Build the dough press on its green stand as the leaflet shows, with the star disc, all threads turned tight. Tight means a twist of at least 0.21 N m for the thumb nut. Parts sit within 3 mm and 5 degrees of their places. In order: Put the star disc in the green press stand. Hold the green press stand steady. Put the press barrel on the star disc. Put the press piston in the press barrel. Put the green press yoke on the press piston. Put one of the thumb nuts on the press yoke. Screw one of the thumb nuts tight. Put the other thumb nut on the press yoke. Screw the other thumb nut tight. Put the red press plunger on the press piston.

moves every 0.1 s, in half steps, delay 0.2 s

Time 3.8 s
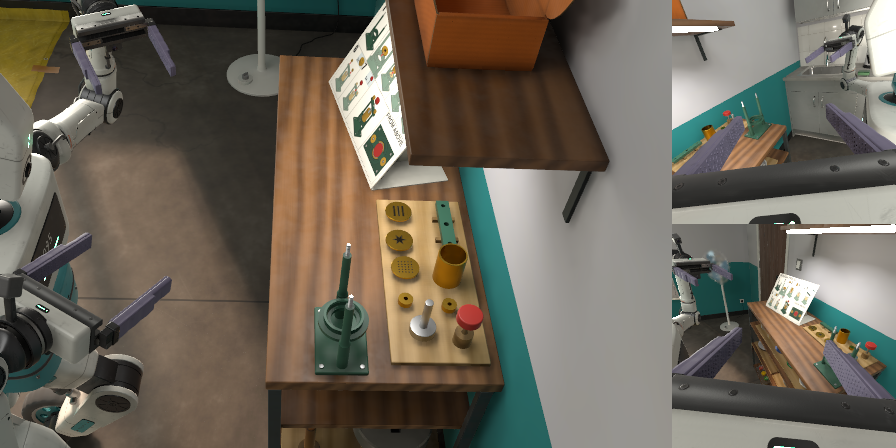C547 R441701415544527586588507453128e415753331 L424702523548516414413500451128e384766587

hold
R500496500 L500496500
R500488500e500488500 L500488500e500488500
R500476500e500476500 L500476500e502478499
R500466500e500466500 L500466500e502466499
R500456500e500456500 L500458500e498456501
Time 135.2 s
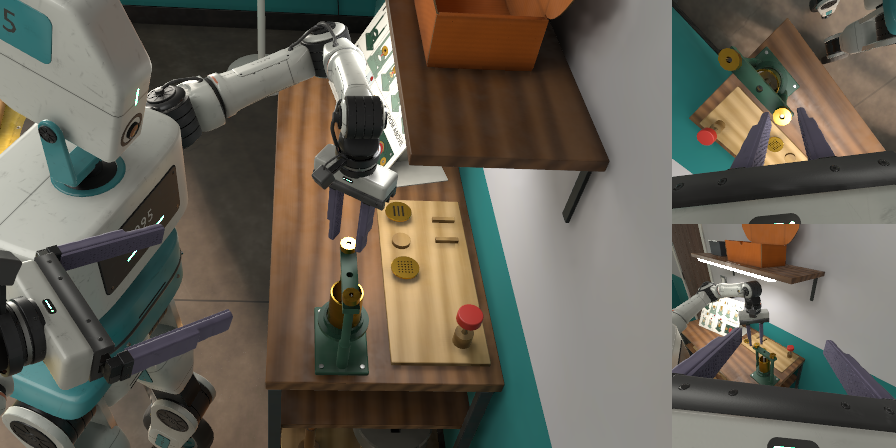C547 R473656375574527562562507422128e415708307 L522732457500600497414502550041e511685531

L493486508479470498500
L506490512478470500500
L521494519478472500528
L533498526479472499500
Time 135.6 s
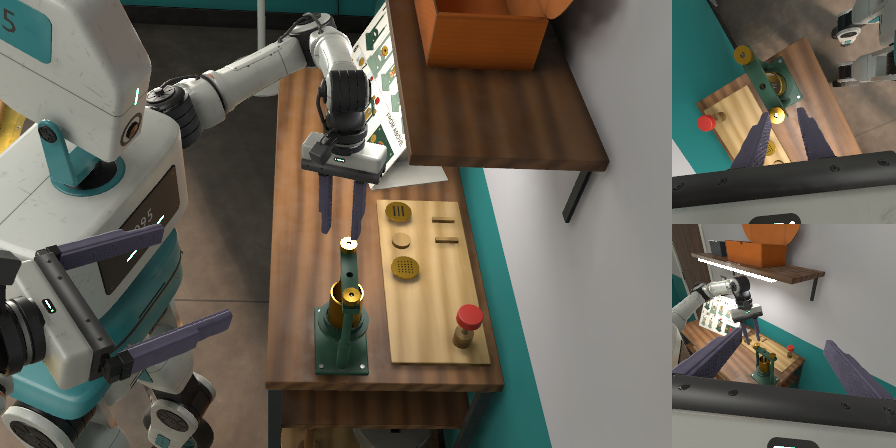C547 R473656375574527562562507422128e415708307 L520729459504598481405510529041e506686540

L541500528479470499500
L549502526479470498500
L558508524479470498500
L564516519479470498500
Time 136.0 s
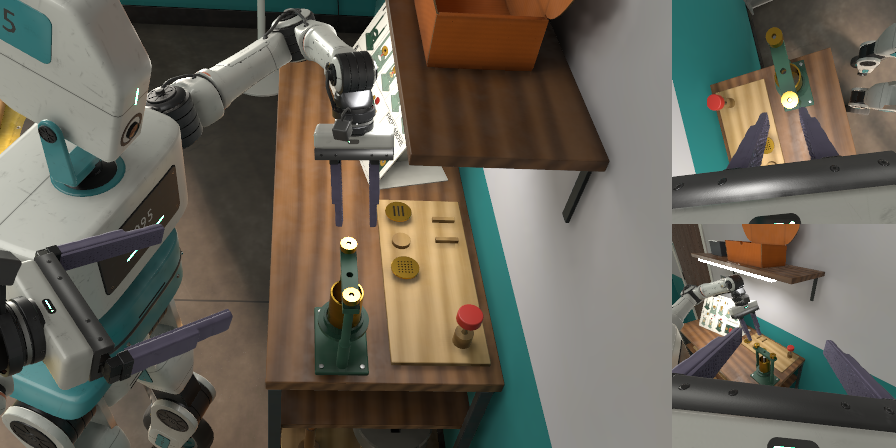C547 R473656375574527562562507422128e415708307 L529728465512593465401514502068e494693554

L567524508479472498500
L565532496480472497500
L565536487481470498500
L566542480479470498500
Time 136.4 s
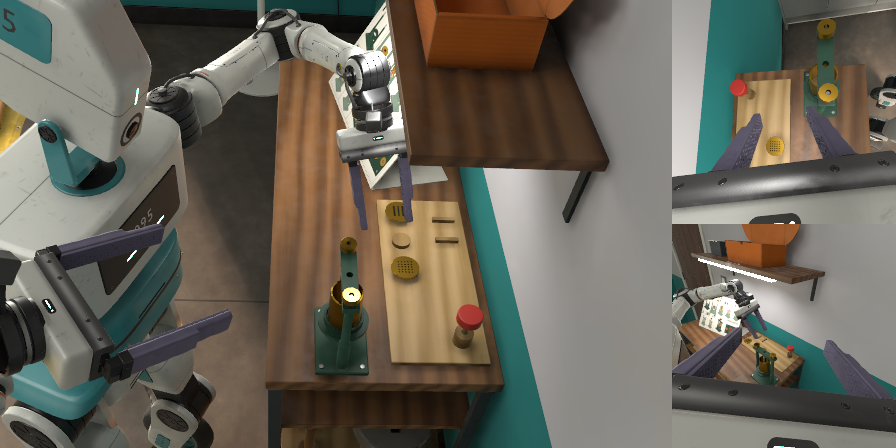C547 R473656375574527562562507422128e415708307 L542732467521587455403513480069e489696558

L569548472479470498500e506508495
L569554464479470498500e518506486
L570558457479470498500e527510482
L570560457479470498500e532514475
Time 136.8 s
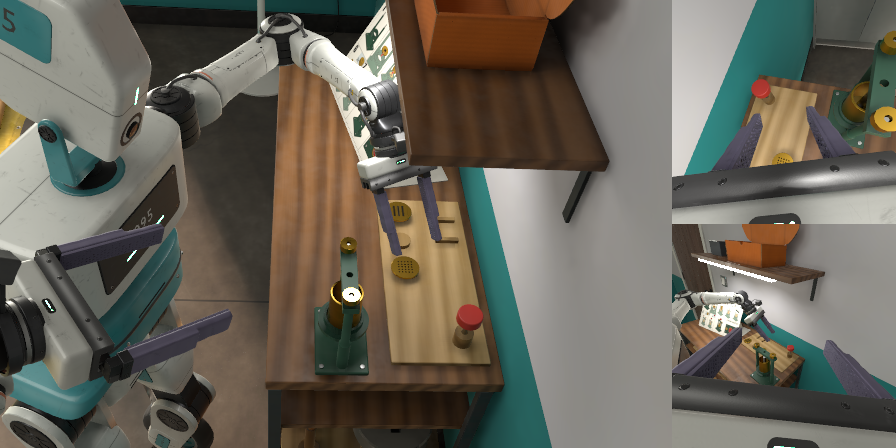C547 R473656375574527562562507422128e415708307 L557742462533579448410509457069e490698558

L570558457479472498500
L559552461483478497500
L543544465490486498500
L525526478
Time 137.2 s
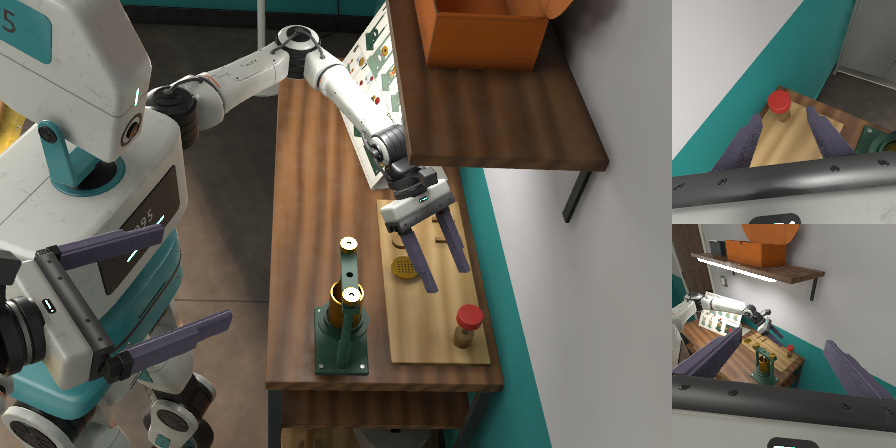C547 R473657375574527562562507422128e415708307 L574757452546569445423501436069e499702550

L507508492499498498500
hold
hold
L511514487
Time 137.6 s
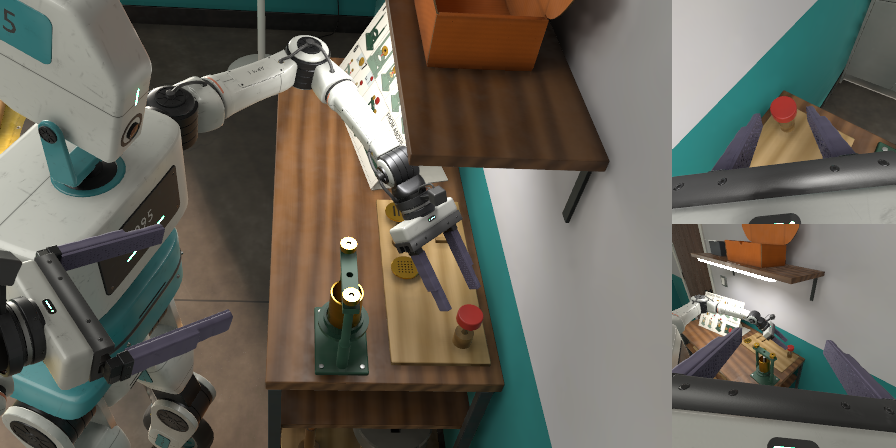C547 R473656375574527562562507422128e415708307 L577760449549568445425500434069e501704547

L522526477
L522530477
L518524482
L513518486
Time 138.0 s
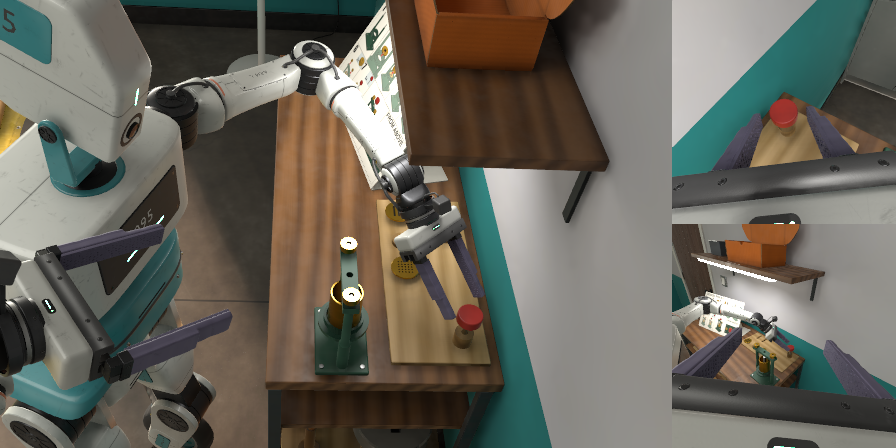C547 R473657375574527562562507422128e415708307 L581765446548568445425500434069e505705543

L510514488
L505508493
hold
L500500500
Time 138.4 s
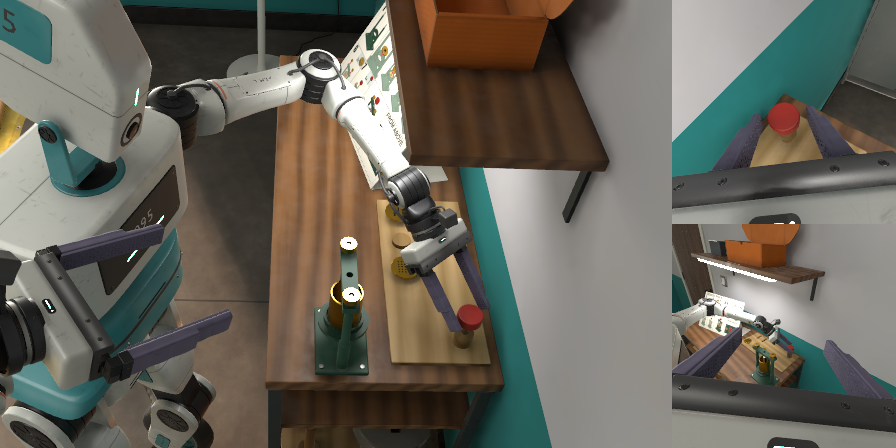C547 R473656375574527562562507422128e415708307 L583768443548568445425500434069e507707540

L500500500500500500460
L500500500500500500460
L500500500500500500460
L500500500500500500460
L500500500500500500490
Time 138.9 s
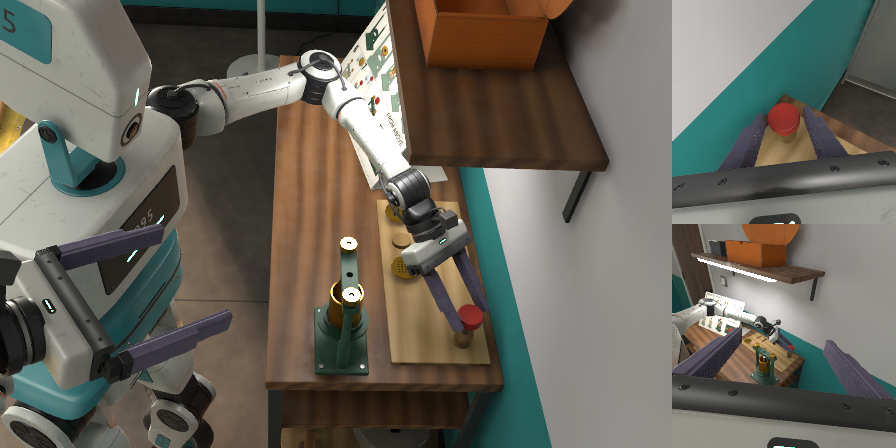C547 R473656375574527562562507422128e415708307 L583768443549568445425500434047e507707540

L500500500500500500490
L500500500500500500490
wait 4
L500472500
L500444500
L497432499
L491432500
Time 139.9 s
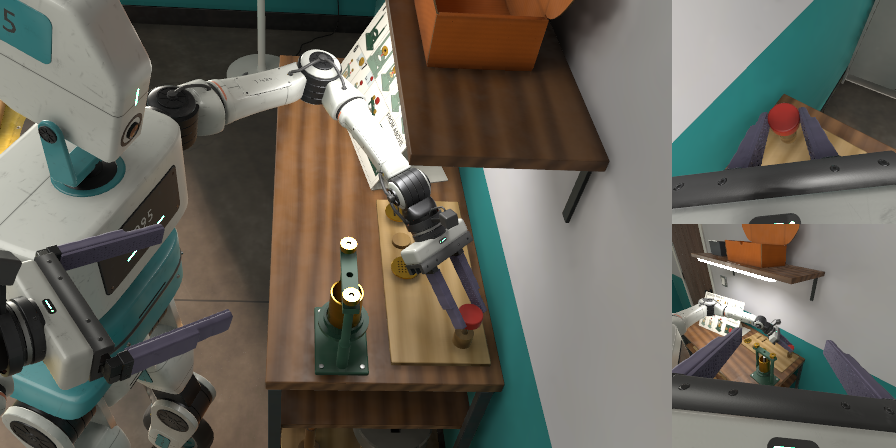C547 R473657375574527562562507422128e415708307 L583764443549568445425500434046e507705541

L469434500500508500500e486474521
L441434499500518500500e478476532
L422434497500522500500e470480533
L412434496498524501500
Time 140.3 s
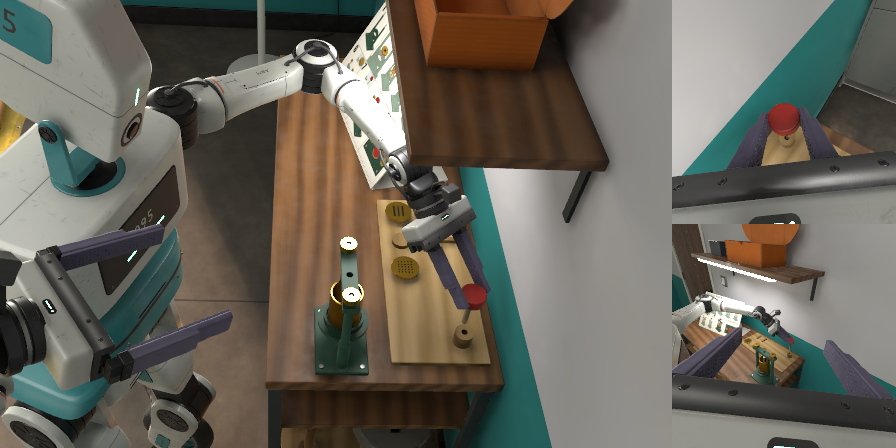C547 R473656375574527562562507422128e415708307 L578749443546568443422500437046e504700545

L408436496501524502500
L406438497501526502500
L404438497500526500500
L404440497500526500500
